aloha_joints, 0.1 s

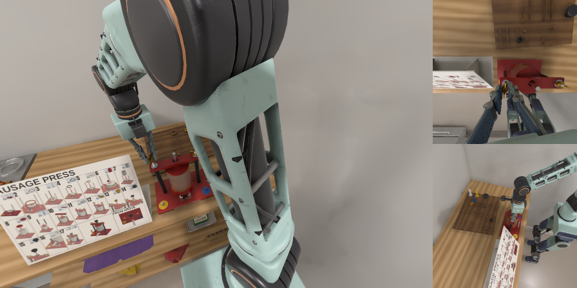R joints -31 15 -7 103 2 62 9, 437 191 273, 0 0 -100, 26 -97 0, 16. Torso joints 429. Base. Camera -4 106 709, 67 -25 -70, -36 -93 0
[-0.540, 0.254, -0.117, 1.799, 0.030, 1.088, 0.153, 0.11, 0.429, 0.000, 0.000, 0.000]

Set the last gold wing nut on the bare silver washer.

[-0.537, 0.254, -0.117, 1.805, 0.031, 1.082, 0.150, 0.07, 0.429, 0.000, 0.000, 0.000]
